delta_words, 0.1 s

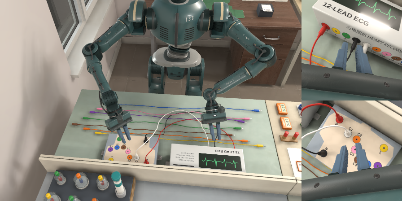R -154 1009 681, 29 84 -45, -79 -6 -61, 18. L 272 1062 714, 11 64 -76, -99 1 -13, 18. Base. Camera 1145, -3 74 67, 100 4 0

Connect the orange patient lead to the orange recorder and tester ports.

R left 42 up 18 away 33 tipaway 7 ccw 5 tipleft 11 open 13 L right 28 up 6 away 8 ccw 13 open 13 B500500500
